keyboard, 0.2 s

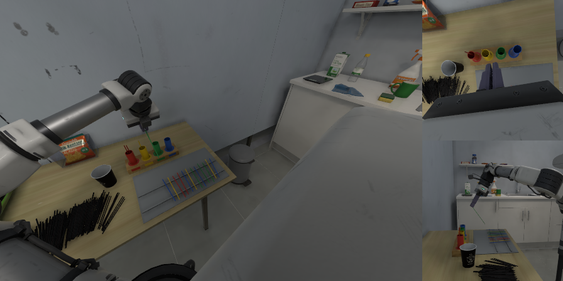R -271 328 473, -30 87 39, 79 0 61, 3. Base. Camera 570, 0 64 77, 100 0 0

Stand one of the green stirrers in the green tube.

> a4 r19 w17 i6 j5 x3
